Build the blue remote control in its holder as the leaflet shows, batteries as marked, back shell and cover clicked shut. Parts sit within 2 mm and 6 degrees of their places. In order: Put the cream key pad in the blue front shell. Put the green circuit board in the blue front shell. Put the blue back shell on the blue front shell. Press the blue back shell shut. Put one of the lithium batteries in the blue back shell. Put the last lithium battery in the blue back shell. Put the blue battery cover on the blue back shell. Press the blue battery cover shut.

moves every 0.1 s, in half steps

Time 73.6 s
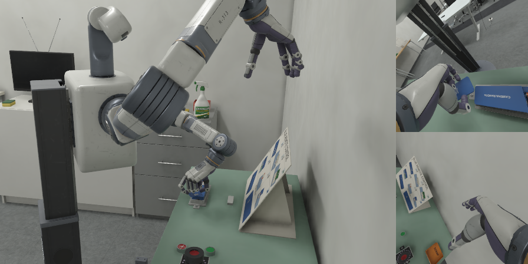C519 R548540484500600500591500541096t515488623i521606624m504606625r487607622l472604602e486545425 L505672585497600502595502533026t516481607i516425608m506455564r490458558l479459552e478611645

L525492623506548502500e497458529
L526496626506548502500e503444527
L523502618504546501500e504444523
L521508607504542500500e504446519
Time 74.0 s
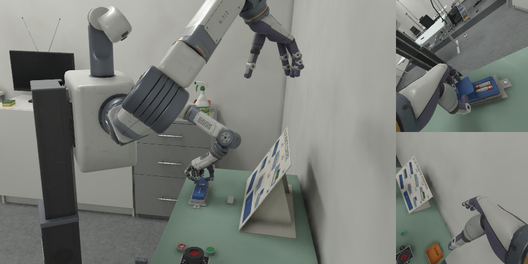C519 R548540484500600500591500541096t515488623i521606624m504606625r487607622l472604602e486545425 L509671607498600505600502504026t516481607i516425608m506455564r490458558l479459552e478600651

L516516581504534500500e503466510
L512522556504524500500
L506524528503512499500
L503520510t499496498r499499499
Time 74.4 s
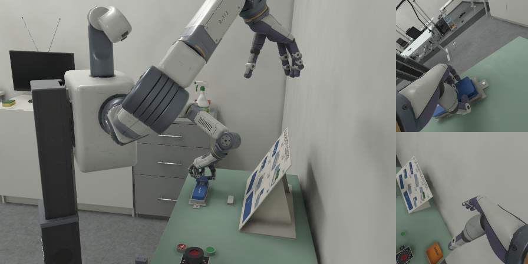C519 R548540484500600500591500541096t515488623i521606624m504606625r487607622l472604602e486545425 L512676620499600507599502485026t516481607i516425608m506455564r490458558l479459552e478597653

L500512500
hold
hold
hold
L500502500503500499500
